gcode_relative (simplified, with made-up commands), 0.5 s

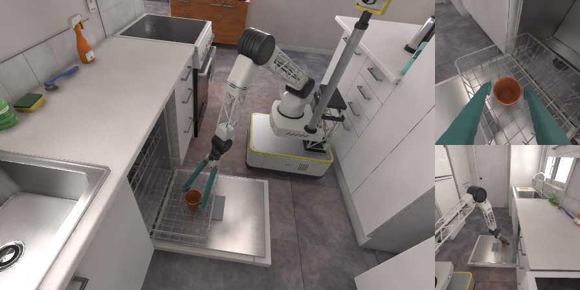R 667 732 275, 32 39 -87, 77 -64 0, 132. Camera 501 1442 1472, 5 -71 -71, -99 -13 7

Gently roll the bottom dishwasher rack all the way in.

G91 G1 X-12.3 Y-0.9 Z59.2 A-0.5 B0.6 C-9.0 S132.1
